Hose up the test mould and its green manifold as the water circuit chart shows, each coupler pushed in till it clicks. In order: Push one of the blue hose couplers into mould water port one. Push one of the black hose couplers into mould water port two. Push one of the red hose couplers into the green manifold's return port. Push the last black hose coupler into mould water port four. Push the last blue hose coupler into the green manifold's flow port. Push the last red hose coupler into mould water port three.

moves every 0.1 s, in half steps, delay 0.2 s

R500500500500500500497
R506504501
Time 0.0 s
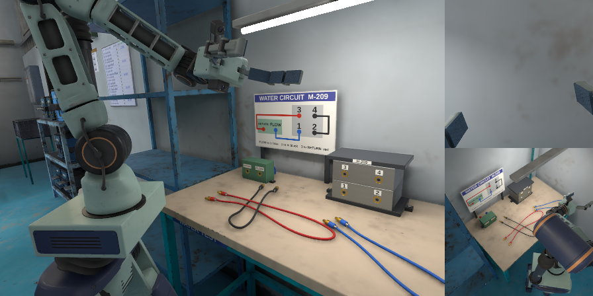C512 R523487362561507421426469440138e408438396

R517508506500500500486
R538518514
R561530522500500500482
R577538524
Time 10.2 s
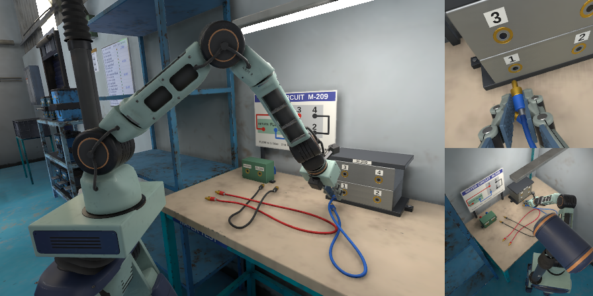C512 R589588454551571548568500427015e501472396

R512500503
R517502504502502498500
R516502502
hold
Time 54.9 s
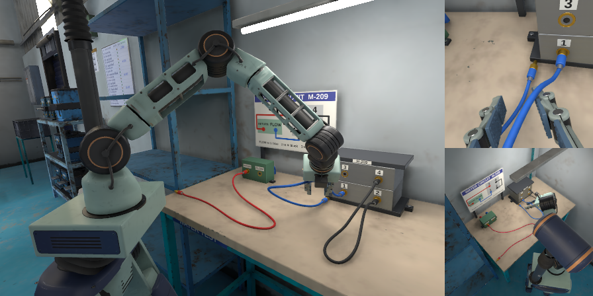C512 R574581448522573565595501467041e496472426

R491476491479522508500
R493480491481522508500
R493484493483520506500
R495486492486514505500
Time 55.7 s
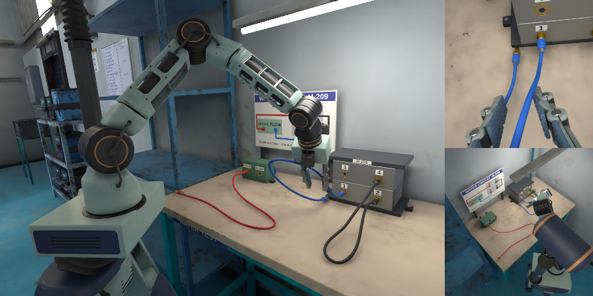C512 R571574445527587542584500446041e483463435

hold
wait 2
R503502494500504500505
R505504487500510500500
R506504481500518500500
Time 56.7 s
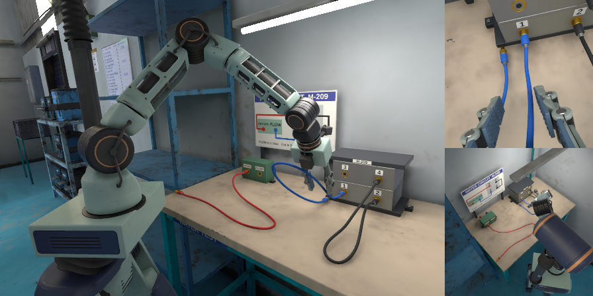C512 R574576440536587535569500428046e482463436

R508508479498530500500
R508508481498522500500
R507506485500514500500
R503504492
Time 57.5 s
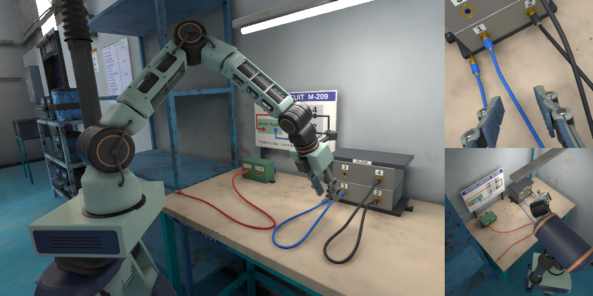C512 R576578435542587526552500415046e480463439

R508508539507494489500
R511512551510490483500
R513512563516488480500e512512501
R513514571518486478500
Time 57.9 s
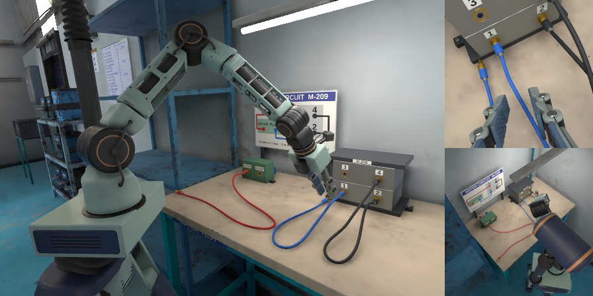C512 R578580445549581534557500418031e481464439

R516518577514488480500
R516524579509494487500
R513536563
R510546539502498498500
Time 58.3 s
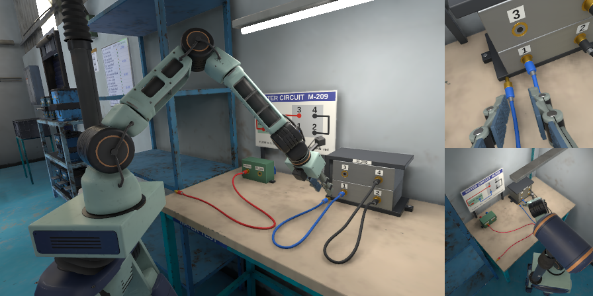C512 R581584459555572543562500422031e484470443

R514538523
R519526512
R515524507
R508528503
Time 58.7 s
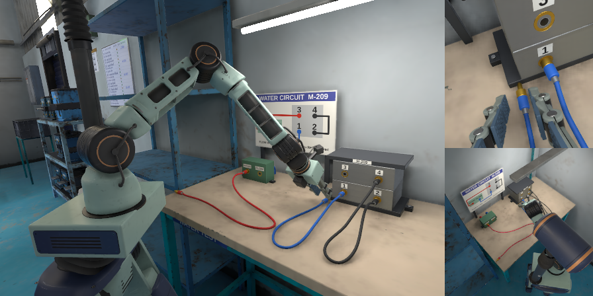C512 R585593465555571544563500422031e488477447

R504526502
R502522500
hold
R500506498500502500490
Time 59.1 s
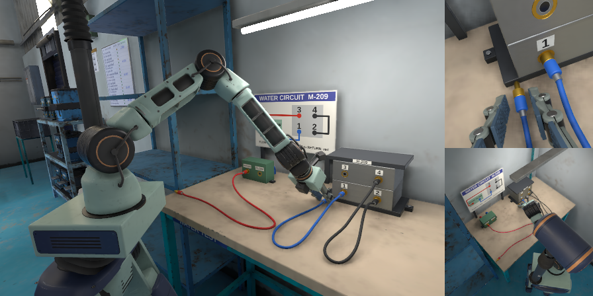C512 R586597466555571545563500422031e491482448

R500506498500502500490
R498506500498500502490
R498506500498500502478
hold
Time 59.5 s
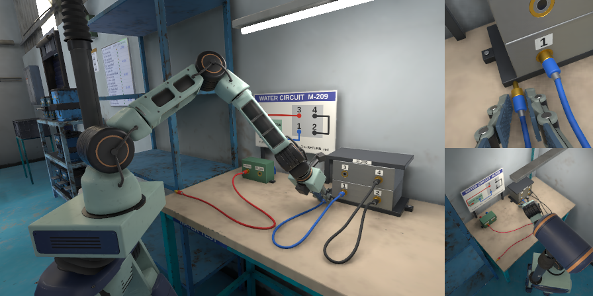C512 R586597466555571544563500422021e491482448

hold
hold
hold
hold
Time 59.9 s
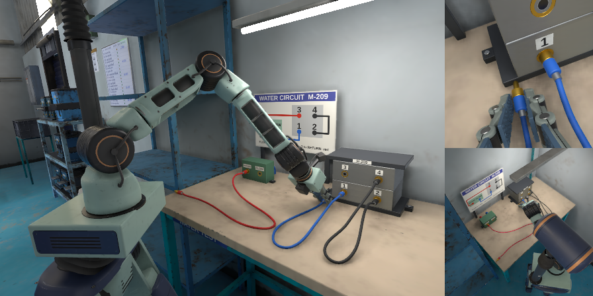C512 R586597466555570544563500422015e491482448

hold
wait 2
R494492497
R487476495
R479446494
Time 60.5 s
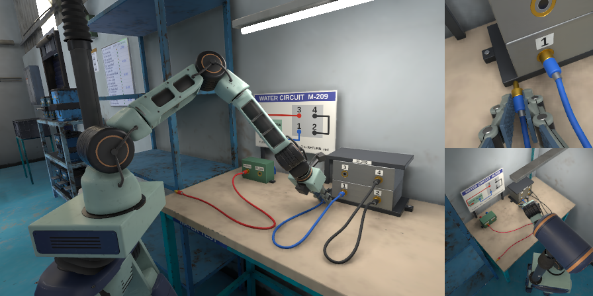C512 R585597466555571544563500422015e490481448

R467424493500498500500
R454412501e442424480
R445412508500498502500e433424477
R434418519500496502500
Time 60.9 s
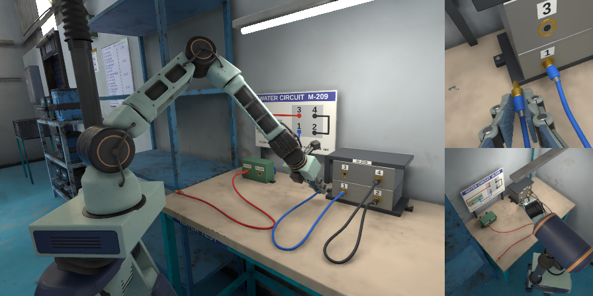C512 R578582465555571545563500422015e481468445

R427428530500494500500
R422444542498494500500
R417458553
R416474561500496502500
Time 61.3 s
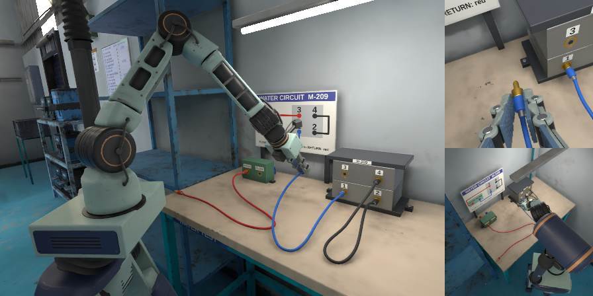C512 R563566471554571546566500424015e465453439

R415488567500494502500
R417500569
R419506571500496500500
R419512573500494500500
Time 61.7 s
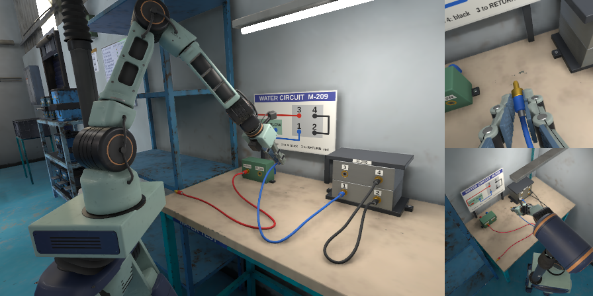C512 R544563485552571547568500426015e452447437

R423520570500494502500
R429536570500496502500
R439552567
R460574557500498500500
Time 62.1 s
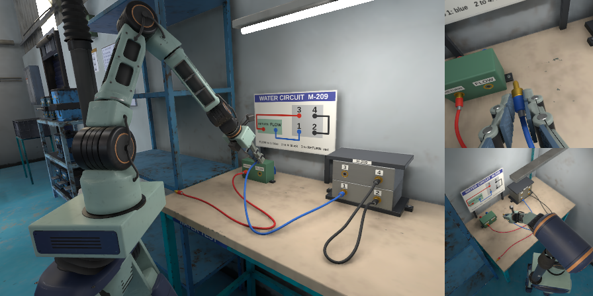C512 R527568501549572549570500429015e442449445

R480586544
R500576538
R512552535
R515532527
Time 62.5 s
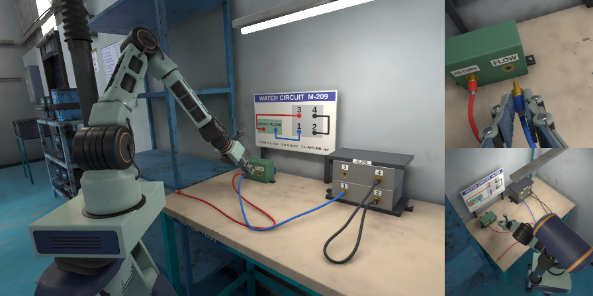C512 R523586513549572550571500430015e438463464

R514516521
R509506511
hold
hold
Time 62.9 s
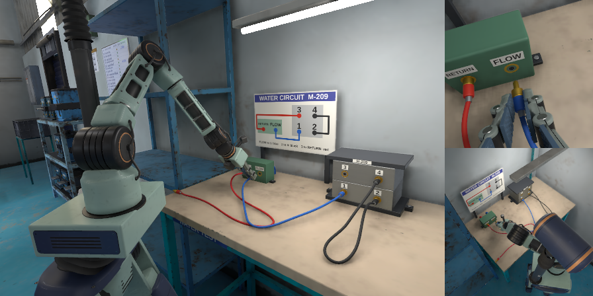C512 R525589517549572550571500430015e441468468

hold
hold
R505498508
R511496513502500500500
R514498517
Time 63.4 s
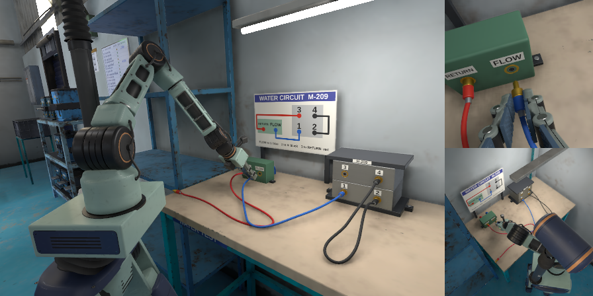C512 R526589517549572550571500430015e441468468

R514498517
R511498513500500498500
R509500511
R507504507
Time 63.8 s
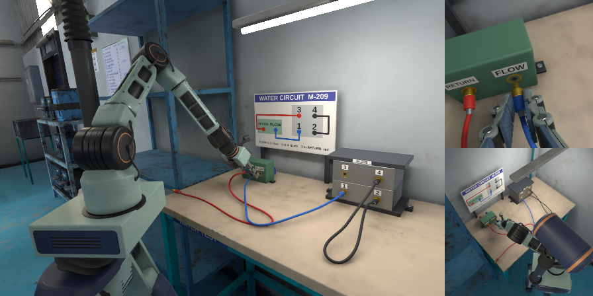C512 R529588521549571550572500430015e443469468

R507504505
R509502507
R514500515500500500500
R520498520
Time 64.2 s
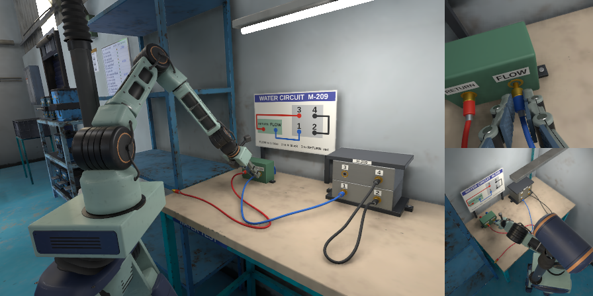C512 R530589522549571550572500430015e444470469

R525496526
R527494529
R529494531
R527494527
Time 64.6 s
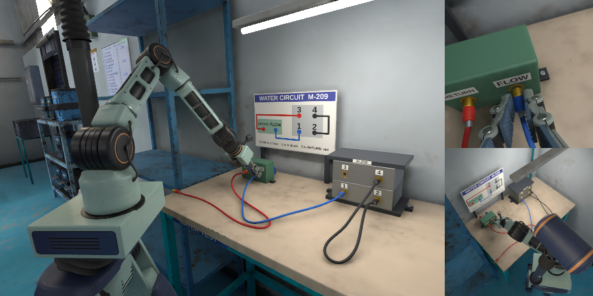C512 R532589524548573549572499430015e448470468

R525494526
R518496518
R509496511
R504498504
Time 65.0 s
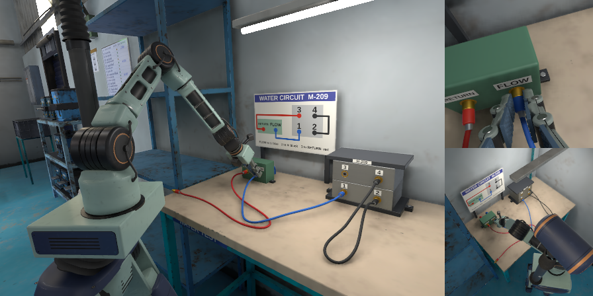C512 R532589524548573549572499430015e448470467

R500498498
R500498498
hold
hold
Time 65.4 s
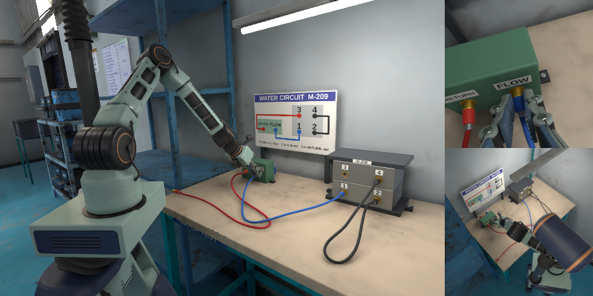C512 R532589524549571550572500430015e446471469

R500498498502500500521
hold
hold
hold
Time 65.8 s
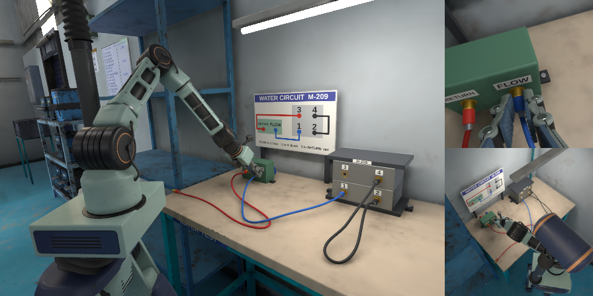C512 R532589524549571551572500430015e446471469

hold
R498500500
hold
hold
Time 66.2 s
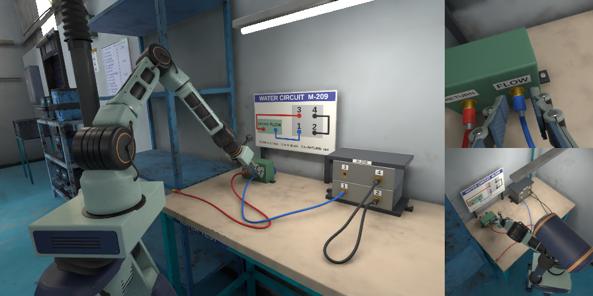C512 R532589524549571551572500430036e446471469

R496496496
R489486489
R478468478500498500500
R464450466500494500500
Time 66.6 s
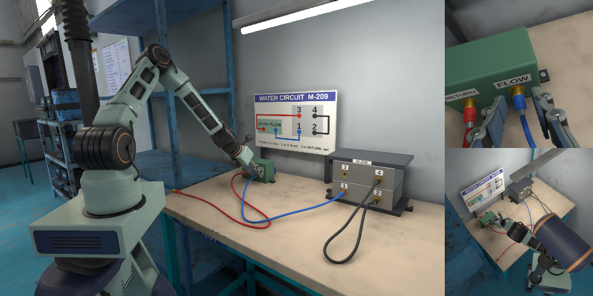C512 R531587523549571551572500430036e444469468

R456444460498484500500
R454450465498472500500
R457458470500464500510
R460468478500460502500
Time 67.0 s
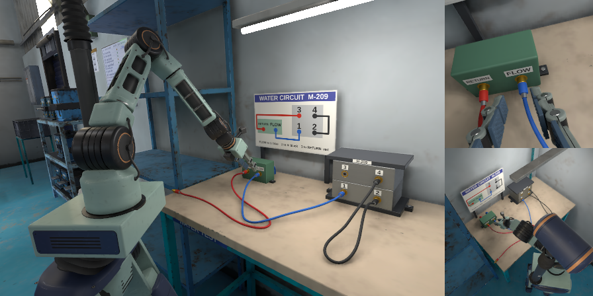C512 R521576515543571556580500439036e442457456

R462474482498460502500
R464478484498462500500e518478460
R460478486498460500500e513484468
R458478486498460502500e511488473
